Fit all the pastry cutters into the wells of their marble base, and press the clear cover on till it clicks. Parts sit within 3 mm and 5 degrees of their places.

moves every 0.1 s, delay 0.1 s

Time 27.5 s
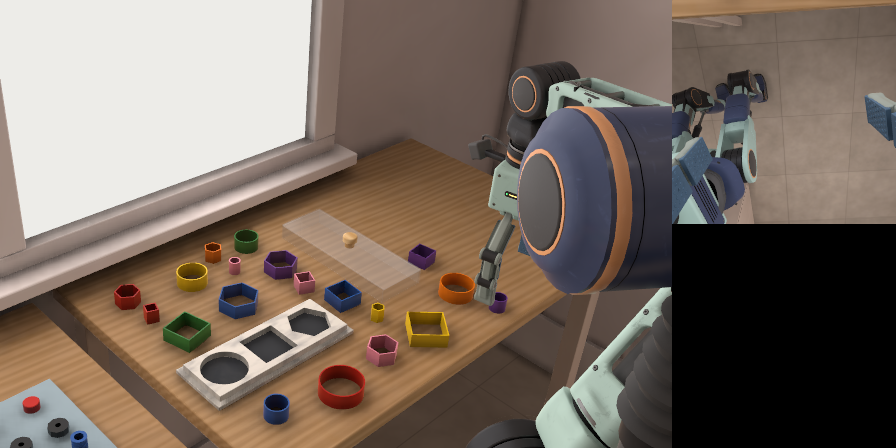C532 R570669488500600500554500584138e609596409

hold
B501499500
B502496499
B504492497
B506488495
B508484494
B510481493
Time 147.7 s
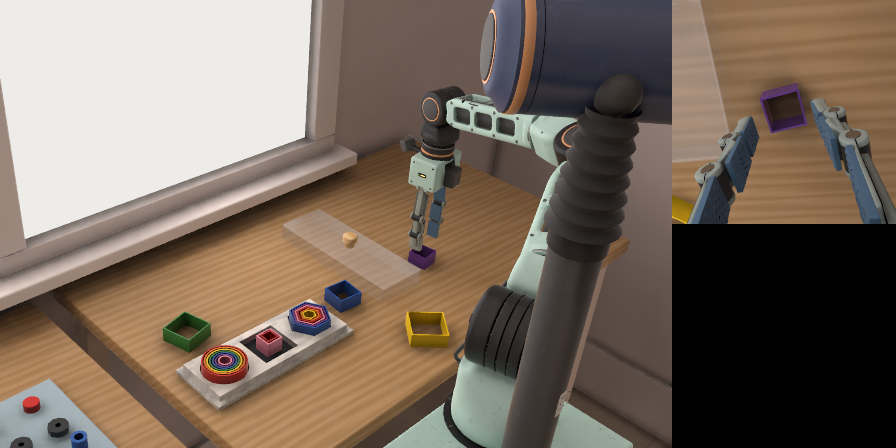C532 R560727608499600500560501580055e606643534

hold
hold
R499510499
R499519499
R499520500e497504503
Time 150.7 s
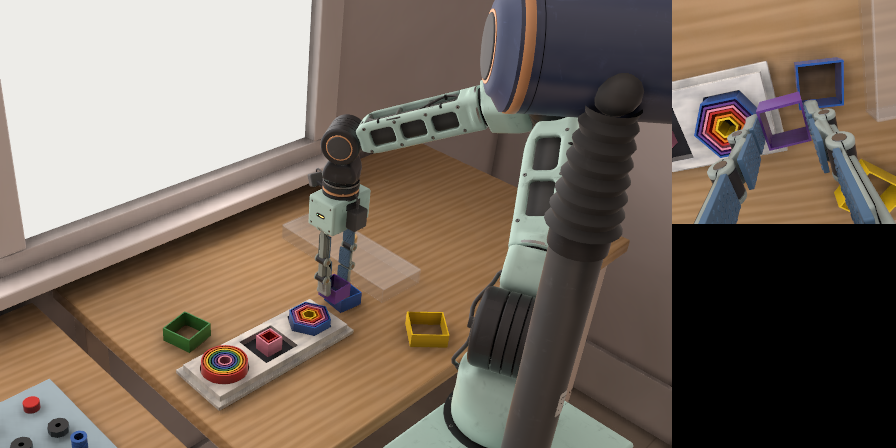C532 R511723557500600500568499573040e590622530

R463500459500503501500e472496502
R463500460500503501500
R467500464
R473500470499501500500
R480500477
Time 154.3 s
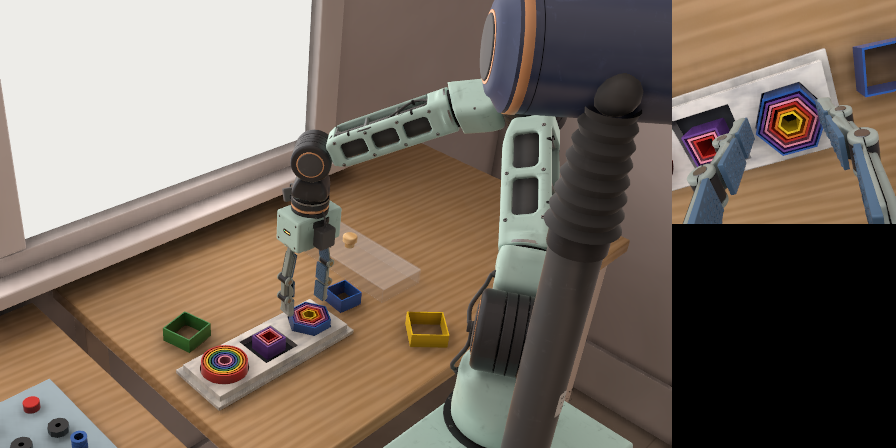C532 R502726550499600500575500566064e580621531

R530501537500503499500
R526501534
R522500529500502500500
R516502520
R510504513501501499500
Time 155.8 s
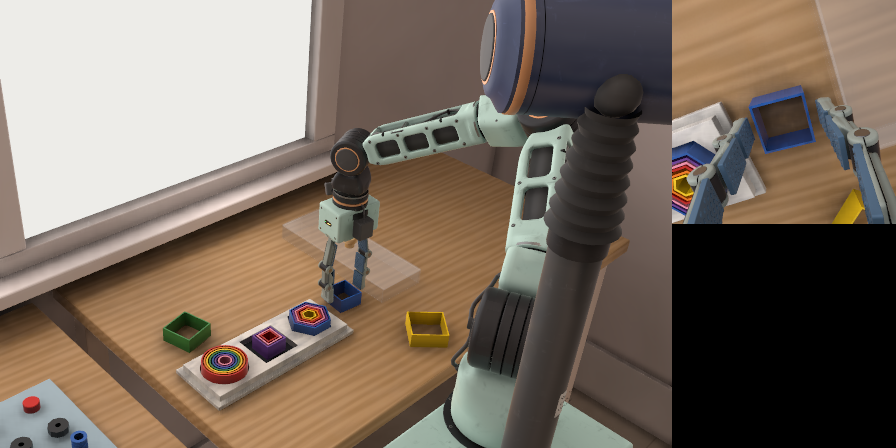C532 R518735570501600500578500563064e590629534

hold
R500500500500500501482
hold
R500500500500500500500
hold
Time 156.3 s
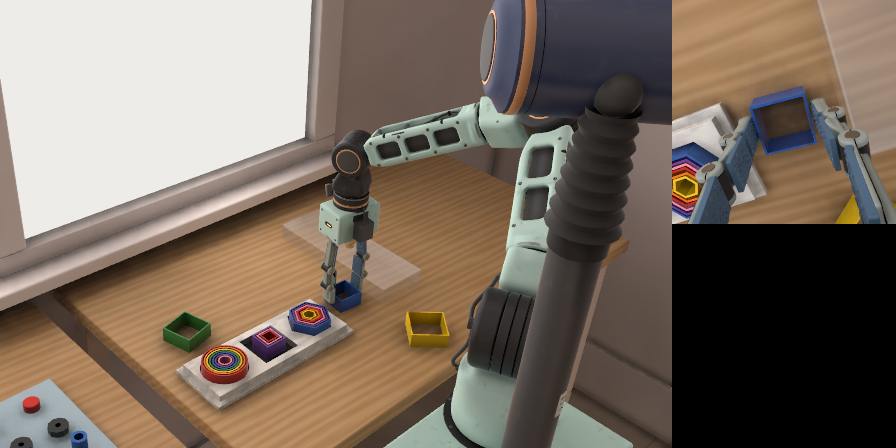C532 R518735570500600500578500563050e591629534

R500498500
R500490500
R498480497500500500496
R491475488
R483476478500499500500
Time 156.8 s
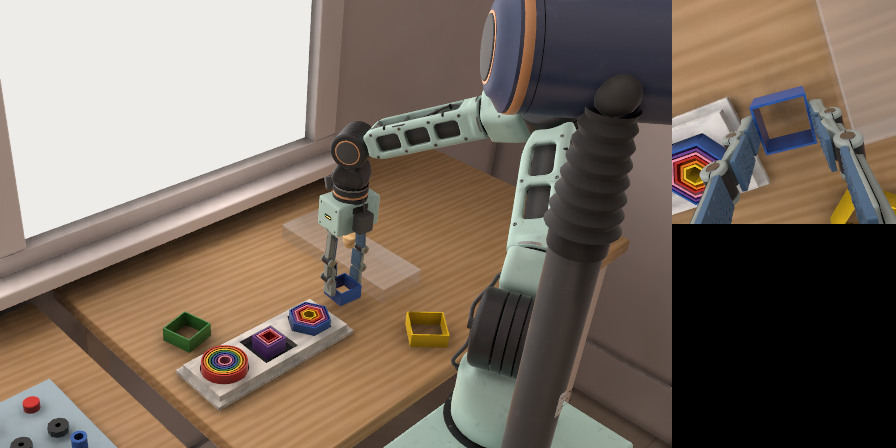C532 R517729569500600500578500563049e591627532

R476484469500498500500
R471491464499497500500
R469497462499497500500
R469499461500497500500
R470500460500497500500
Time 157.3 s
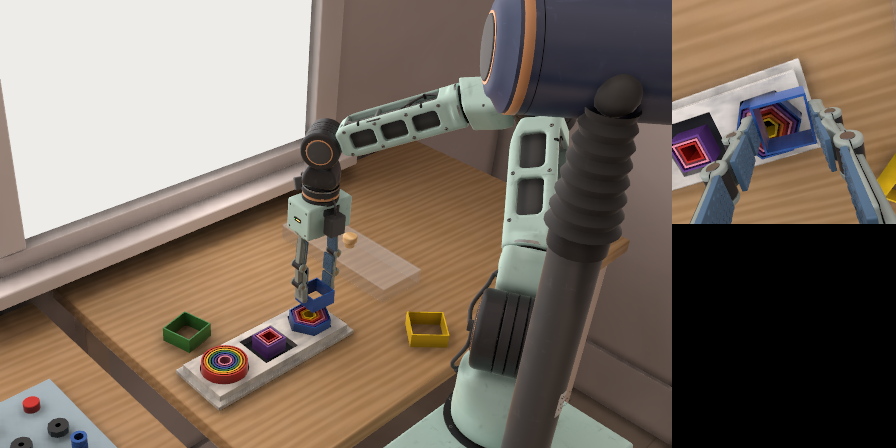C532 R503723551500600500575500566049e583620530

R471500462499497500500
R473500466499498500500e478500502
R477500471500498501500
R483501478500498501500
R488501485
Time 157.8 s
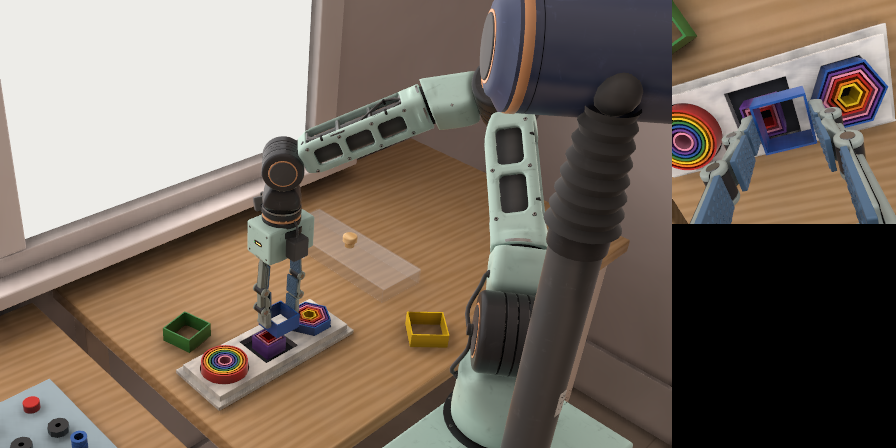C532 R489723533500600501572499569049e570618530

R493502491
R497503495
hold
hold
hold
R500502500
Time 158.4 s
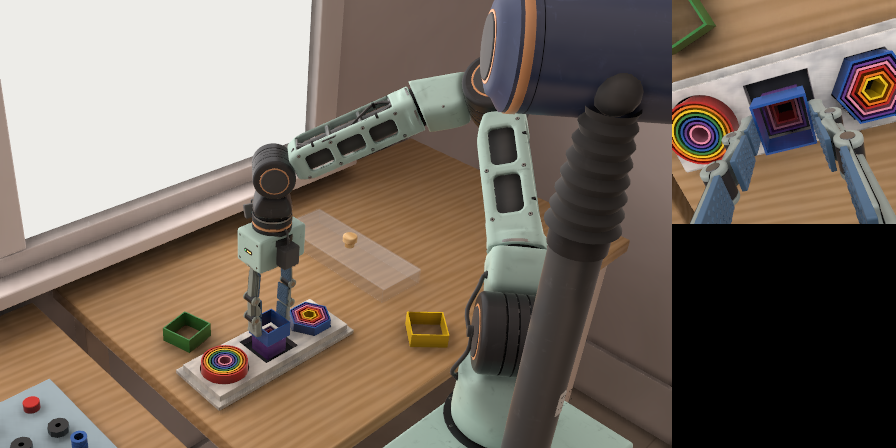C532 R486724529500600500572500570049e566618530

R499504499
R499509499500499500500
R500512500
R501514501
R500514500
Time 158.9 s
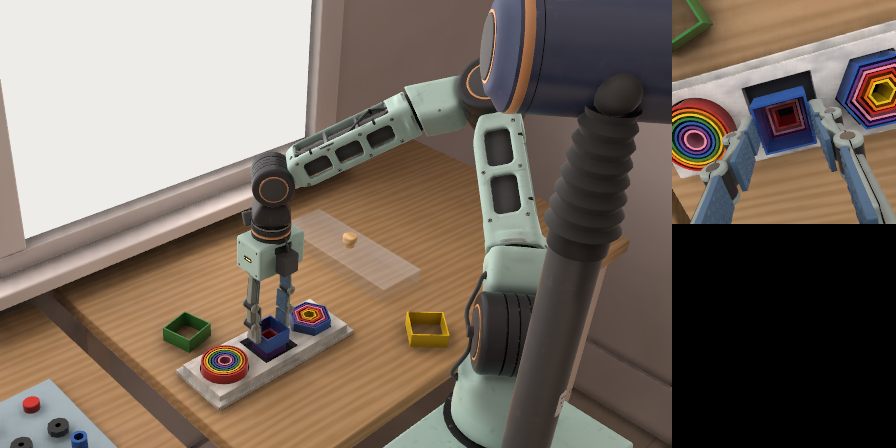C532 R486728529500600500571500570049e565620531

R500511500
R500508500
hold
hold
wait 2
R500501500500500500510
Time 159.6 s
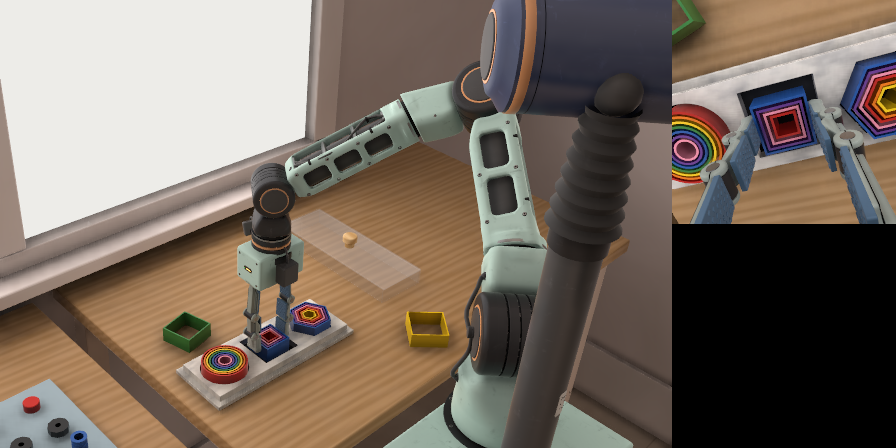C532 R486733529500600500571500570049e564622533

R500501500500500500508
hold
hold
R500495500
R499486500
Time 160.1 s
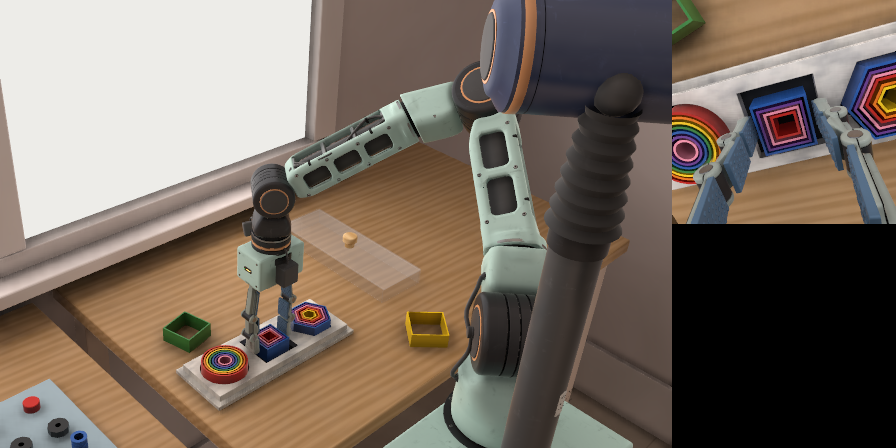C532 R486733529500600500571500570057e564622533

R491482502500499500516
R477486504500496500500
R465493507500494500500
R458498508500492500500
R456500508500490500500
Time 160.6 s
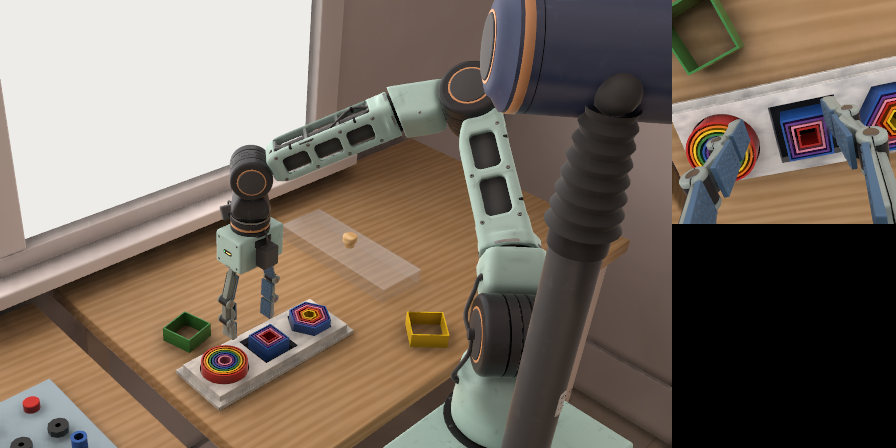C532 R475726532500600500567500575073e559623532

R455500508500490500500
R458500507500491500500
R464501506501492500500
R472502505501494501500
R482503504501497501500
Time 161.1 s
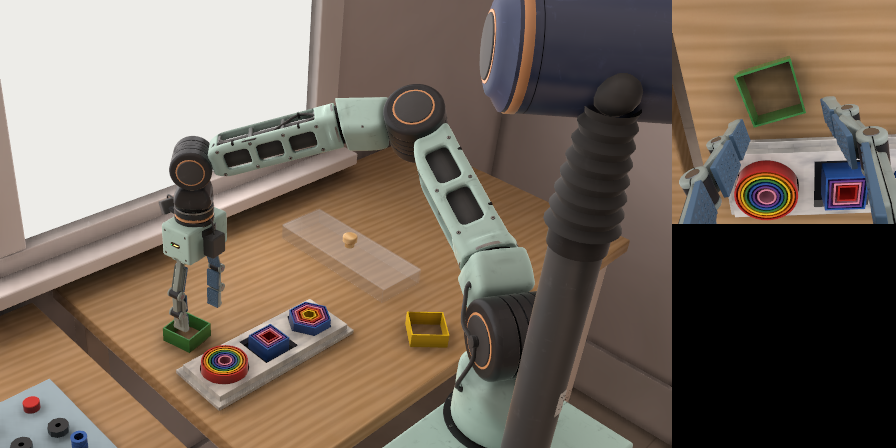C532 R453726536501600499553500585073e539633533

R490503503
R496501501
hold
hold
hold
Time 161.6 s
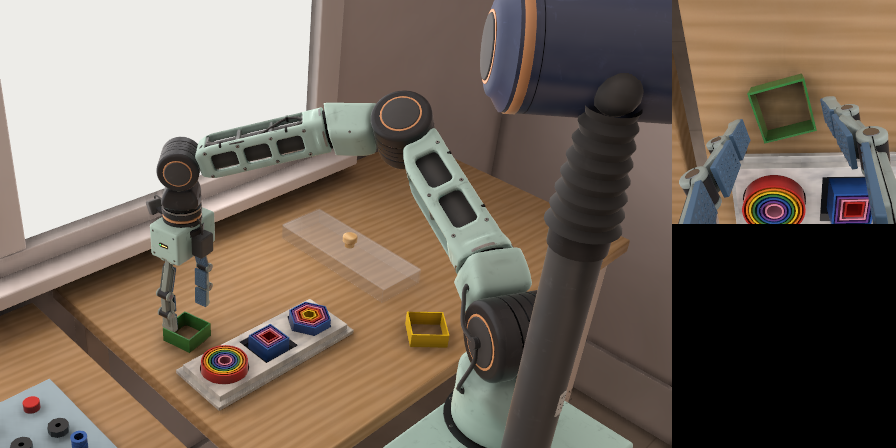C532 R450727537500600500552500586073e535636532

R499510500
R499519500
R499520500
R500514500
R500507500
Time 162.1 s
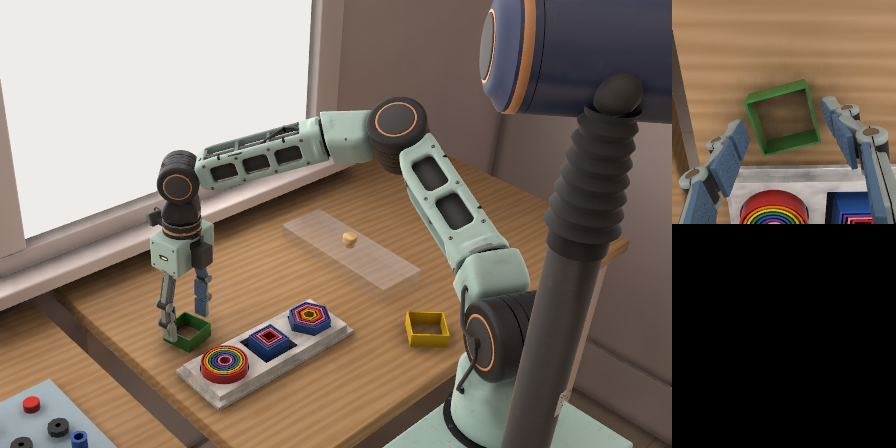C532 R449734537500600500552500586073e534639533

hold
hold
R500500500500500500482
hold
hold
hold
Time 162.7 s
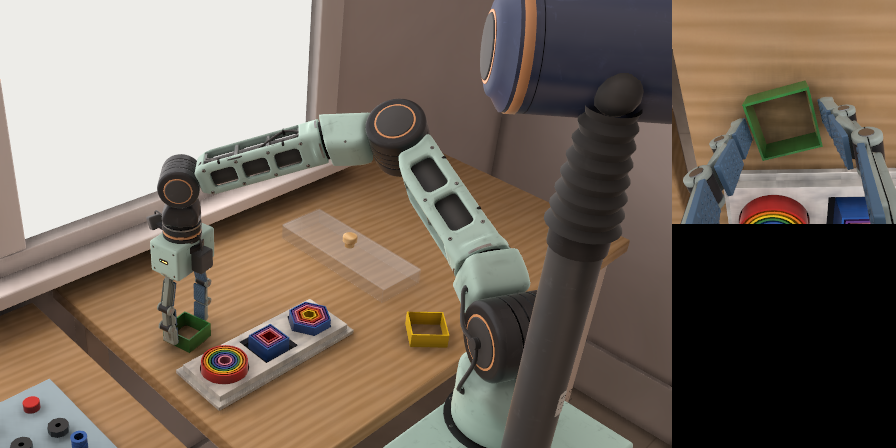C532 R449735537500600500552500586063e533640533

R501498500
R501490500
R503481500500500500496
R512477498500502500500
R524477496499504500500
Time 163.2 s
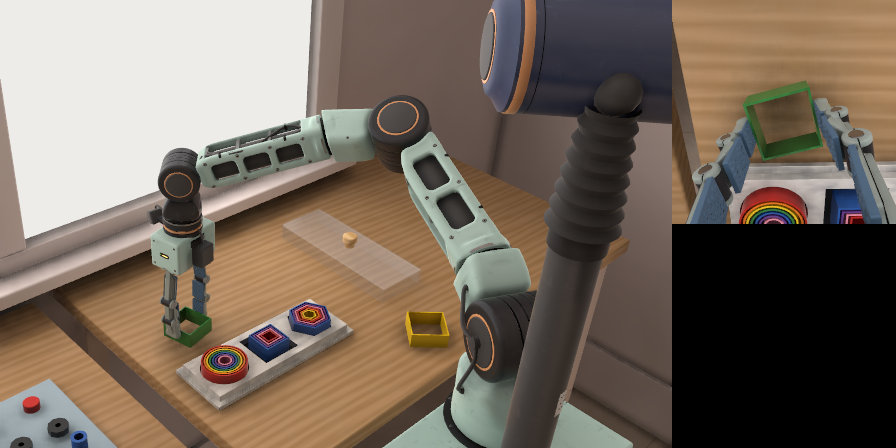C532 R450731537500600500552500586058e535637533

R535482494499506500500
R542490493500508500500
R544497492500509500500
R544499492499510499500
R539500493499509499500
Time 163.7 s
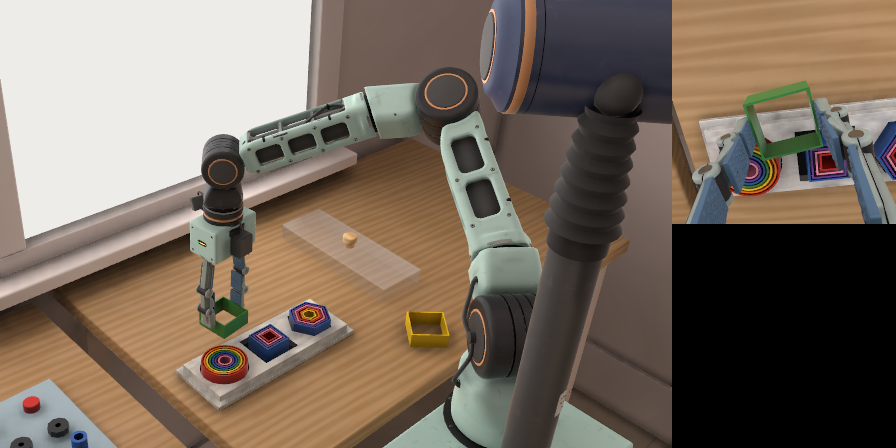C532 R468723533499600501562500579058e552625533

R533500494499507499500
R525501495499505499500
R518501497499504499500
R510502498
R505503499
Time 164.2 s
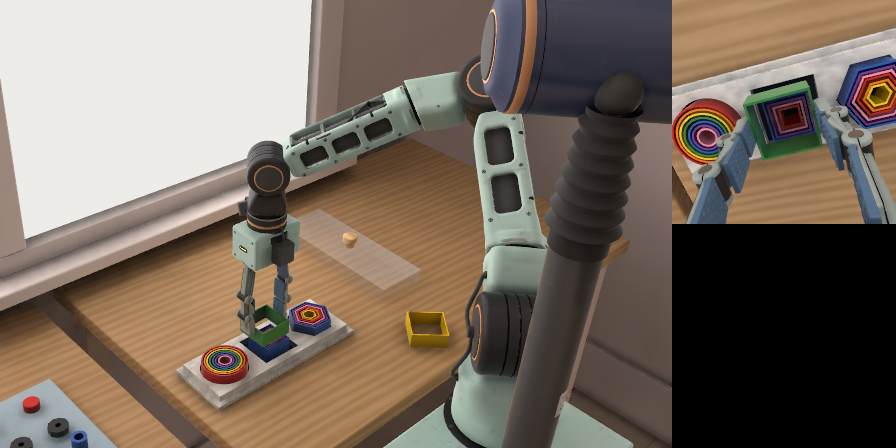C532 R484724530500600500571500570058e565618530

R502502500
hold
hold
hold
R500502500
R500504500
